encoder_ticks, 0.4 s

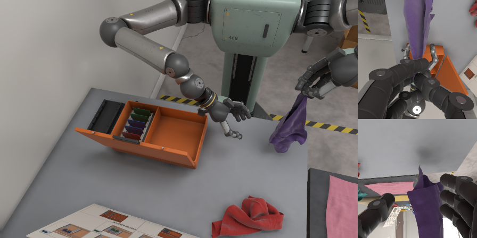R joints 102 41 -96 115 -42 17 -4, 484 39 160, 1 72 -70, -100 1 0, 59, tips 0 -39 145, 23 38 147, 0 38 147, -23 38 147. L joints 151 48 -118 100 -73 60 -27, 468 186 373, -1 -50 -87, 100 0 -1, 0, tips 0 4 144, 23 5 144, 0 -10 149, -23 4 144. Torso joints 591. Base. Camera 959 26 896, -51 -23 -83, -29 95 -9
3208,2517,960,3362,1572,2244,1999,59,0,-39,145,23,38,147,0,38,147,-23,38,147,3763,2594,709,3190,1219,2728,1746,0,0,4,144,23,5,144,0,-10,149,-23,4,144,591,0,0,2048

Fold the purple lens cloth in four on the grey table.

3208,2517,960,3362,1572,2244,1999,61,0,-40,145,23,38,147,0,38,147,-23,38,147,3763,2594,709,3190,1219,2728,1746,0,0,-7,138,23,4,144,0,5,144,-23,3,144,591,0,0,2048
